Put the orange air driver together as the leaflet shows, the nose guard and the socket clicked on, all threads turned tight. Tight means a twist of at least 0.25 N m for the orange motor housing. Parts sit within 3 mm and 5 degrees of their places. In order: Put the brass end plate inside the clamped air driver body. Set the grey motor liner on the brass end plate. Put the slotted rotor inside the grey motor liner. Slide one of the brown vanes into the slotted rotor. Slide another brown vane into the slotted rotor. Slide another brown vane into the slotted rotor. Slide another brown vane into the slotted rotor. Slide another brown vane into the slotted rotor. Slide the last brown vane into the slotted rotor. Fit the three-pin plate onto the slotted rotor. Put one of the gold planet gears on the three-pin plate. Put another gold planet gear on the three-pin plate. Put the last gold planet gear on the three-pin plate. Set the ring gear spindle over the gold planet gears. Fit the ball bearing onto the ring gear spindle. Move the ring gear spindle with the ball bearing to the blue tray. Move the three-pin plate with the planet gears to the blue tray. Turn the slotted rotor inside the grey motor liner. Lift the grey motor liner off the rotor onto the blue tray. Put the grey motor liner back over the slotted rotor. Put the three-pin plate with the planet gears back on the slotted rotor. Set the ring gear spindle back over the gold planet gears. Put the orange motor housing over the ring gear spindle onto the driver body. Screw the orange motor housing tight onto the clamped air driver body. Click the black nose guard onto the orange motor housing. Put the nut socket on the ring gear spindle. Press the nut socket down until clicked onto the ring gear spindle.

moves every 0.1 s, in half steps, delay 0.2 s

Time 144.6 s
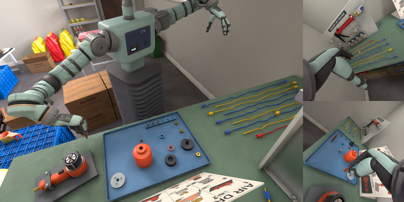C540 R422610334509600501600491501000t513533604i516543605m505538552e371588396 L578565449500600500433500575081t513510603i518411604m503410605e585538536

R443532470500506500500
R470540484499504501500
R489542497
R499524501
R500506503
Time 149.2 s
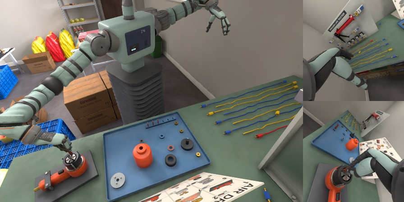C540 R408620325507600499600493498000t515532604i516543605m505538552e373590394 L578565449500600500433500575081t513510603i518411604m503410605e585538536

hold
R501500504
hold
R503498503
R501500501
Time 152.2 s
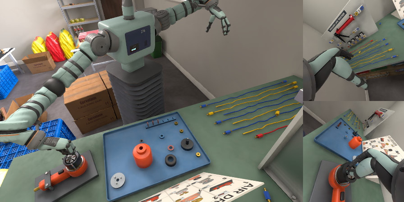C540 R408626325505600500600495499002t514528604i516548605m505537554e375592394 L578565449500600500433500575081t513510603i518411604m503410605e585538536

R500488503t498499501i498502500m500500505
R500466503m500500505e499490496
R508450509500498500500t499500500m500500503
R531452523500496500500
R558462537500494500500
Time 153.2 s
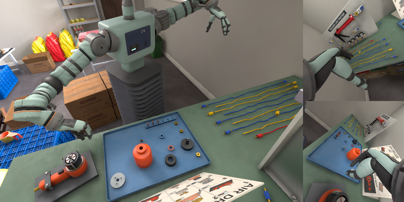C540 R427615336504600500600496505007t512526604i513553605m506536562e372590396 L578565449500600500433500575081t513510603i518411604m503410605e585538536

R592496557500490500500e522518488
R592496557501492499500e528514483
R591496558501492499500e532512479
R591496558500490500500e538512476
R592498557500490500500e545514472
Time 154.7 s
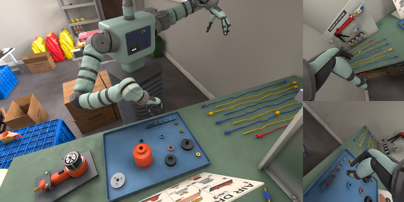C540 R492632377499600500596500527007t512526604i513553605m506536562e404607386 L578565449500600500433500575081t513510603i518411604m503410605e585538536

R499518501e502512509
hold
hold
R499498501
hold
hold
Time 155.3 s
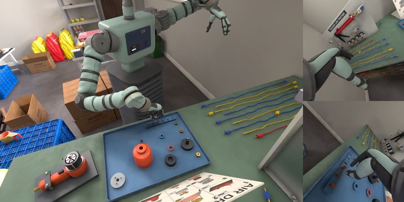C540 R493640377500600500596500528007t512526604i513553605m506536562e405614391 L578565449500600500433500575081t513510603i518411604m503410605e585538536

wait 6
R502510509500490500500
R506524516500482500500
R505526514500488500500
R501520507500496500500
R499510501
hold
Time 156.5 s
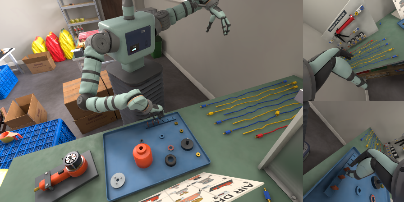C540 R494644379500600500593500536007t512526604i513553605m506536562e406615392 L578565449500600500433500575081t513510603i518411604m503410605e585538536

R499498501
hold
Rt500502500i500497500
Rt500504500i500495500
Rt500504500
Rt501504500i501495500
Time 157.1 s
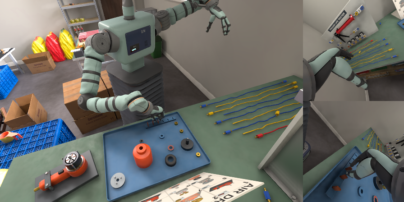C540 R494646379500600500593500536005t512526604i513552605m506536562e406616393 L578565449500600500433500575081t513510603i518411604m503410605e585538536

Rt500504500i500495500
Rt500504500i501495500
Rt500504500i501495499
Ri500498499
Rt501504498i501494498
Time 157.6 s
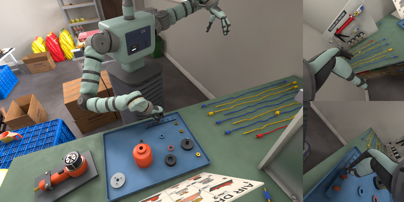C540 R494646379500600500593500536000t513532604i514545606m506536562e406616393 L578565449500600500433500575081t513510603i518411604m503410605e585538536

Rt501508497i502490497m500500498
Rt501511496i502487495m500500497
Rt501511496
Rt501512496i502487495m500500497
Ri502488495m500500497
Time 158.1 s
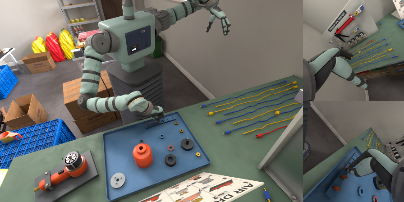C540 R494646379500600500593500536000t513533604i514543605m506537560e406616393 L578565449500600500433500575081t513510603i518411604m503410605e585538536

hold
R499492501m500500497
R499472501
R499448501
R499422501500502500500m500500498e503468470
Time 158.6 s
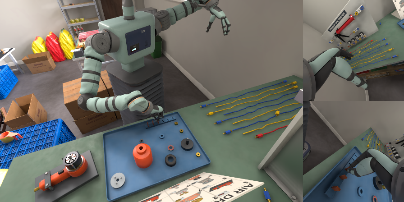C540 R494645379500600500593500536000t513533604i514543605m506537556e406616393 L578565449500600500433500575081t513510603i518411604m503410605e585538536

R496406498500504500500
R487398495501506499500
R475398487501506499500
R453414469501508499500m500501499e464446478
R433436456501510499500e448458496
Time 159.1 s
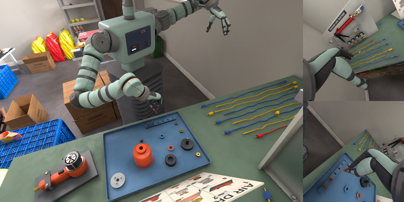C540 R492622378501600500595500533000t512533604i514543605m506537554e405605384 L578565449500600500433500575081t513510603i518411604m503410605e585538536

R419462446500510497500e437470511
R412482442500512497500e434480522
R410494439501512499500e436486528
R408500437501512499500e448490529
R408500437500512500500e455494528
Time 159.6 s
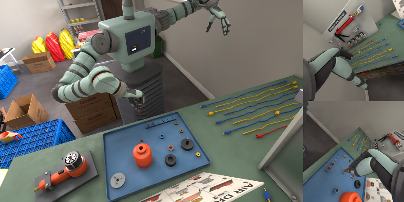C540 R473610364503600500597497523000t512533604i514543605m506538553e390594384 L578565449500600500433500575081t513510603i518411604m503410605e585538536

R408500440500512500500
R408500440499512499500
R410500439499512499500
R407500439500512500500
R407500439500512500500t503512495e490492507
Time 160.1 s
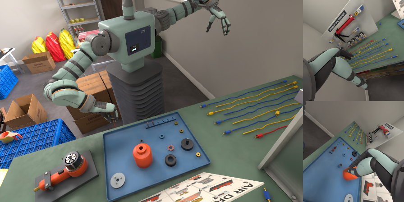C540 R448610347506600501599494512000t512533604i514543605m506538553e377591391 L578565449500600500433500575081t513510603i518411604m503410605e585538536

R410500439499512499500
R410502439500512500500
R408504440500512500500
R409506442499514499500
R422518449497512500500
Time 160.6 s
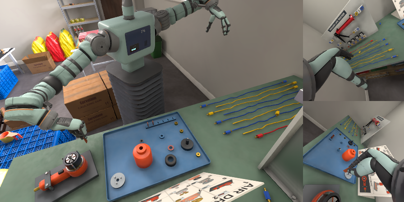C540 R423610330508600501600492501000t512533604i514543605m506538553e374588392 L578565449500600500433500575081t513510603i518411604m503410605e585538536

R437532460499508501500
R464542478
R487542495500502503500
R500526503
R501508504
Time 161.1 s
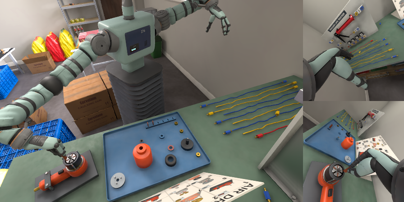C540 R407617319510600500599490494000t512533604i514543605m506538553e378586389 L578565448500600500433500575081t513510603i518411604m503410605e585538536

hold
hold
hold
hold
hold
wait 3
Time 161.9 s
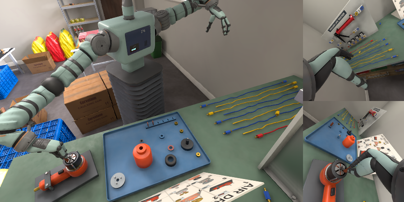C540 R407620319509600500599491494000t512533604i514543605m506538553e378588389 L578565449500600500433500575081t513510603i518411604m503410605e585538536

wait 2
R503498503503502497500
R503500503504502496500
R501502501503502497500t504512496i502489496
hold
R501500504
hold
R503498503
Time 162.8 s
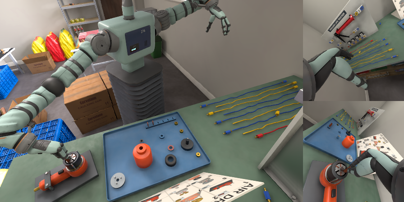C540 R408621319511599502599489492000t513533604i515544606m506538553e379588389 L578565448500600500433500575081t513510603i518411604m503410605e585538536

R501500501
R500500503
R500500503
hold
hold
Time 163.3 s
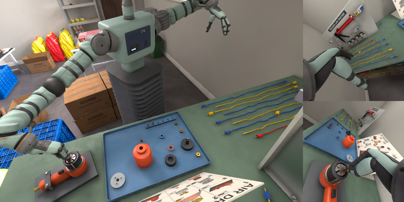C540 R408621319511599502599489492000t514534604i515544606m506538553e379588389 L578565449500600500433500575081t513510603i518411604m503410605e585538536

R498496504
R498494504
R500490503
R500488503
R500490503
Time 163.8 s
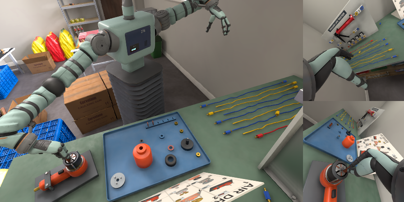C540 R408621319511599502599489492000t514534604i515544606m506538553e379588389 L578565449500600500433500575081t513510603i518411604m503410605e585538536

hold
hold
hold
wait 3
R500498503502500496500
R499498501502502493500
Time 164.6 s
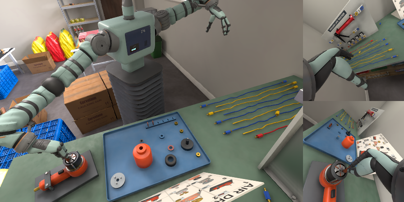C540 R408620319511599502599489492000t514534604i515544606m506538553e379588389 L578565449500600500433500575081t513510603i518411604m503410605e585538536

R497498500500502492500
R496498501500502492500
R500500503
R500500503501500499500
R500498503
